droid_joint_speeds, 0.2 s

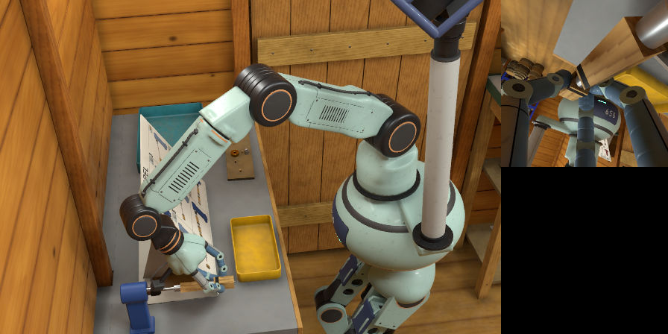R joints -23 48 75 11 84 108, 410 244 130, -57 0 -82, 3 -100 -2, 13, tips 0 -24 147, 7 8 147, -7 7 147. Torso joints 303. Base. Camera 406 1198 1219, -6 -77 -63, -99 10 -3

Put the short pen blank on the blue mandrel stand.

[0.04, 0.13, -0.28, -0.02, 0.15, 0.00, 1.00, 0.000, 0.000, 0.000, 0.000, 0.000, 0.000, 0.000, 0.000, 0.000, 0.000, 0.000, 0.000, 0.00]
